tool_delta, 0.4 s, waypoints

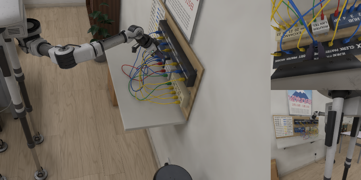R 217 919 1252, 69 70 17, -23 0 97, 14. Base. Camera 1988, 6 69 72, 100 -8 0

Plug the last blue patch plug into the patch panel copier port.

R485495515500500502486 B500500500
